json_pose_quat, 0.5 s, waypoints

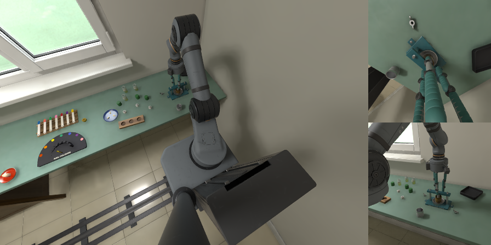R 609 -107 92, -1 0 -100, 100 0 -1, 36. Base. Camera -4 141 800, 39 -19 -90, -44 -90 0
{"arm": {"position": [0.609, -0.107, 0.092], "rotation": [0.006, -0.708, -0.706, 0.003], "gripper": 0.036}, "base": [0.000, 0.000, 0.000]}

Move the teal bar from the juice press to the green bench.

{"arm": {"position": [0.628, -0.107, 0.117], "rotation": [0.005, -0.708, -0.706, 0.003], "gripper": 0.027}}
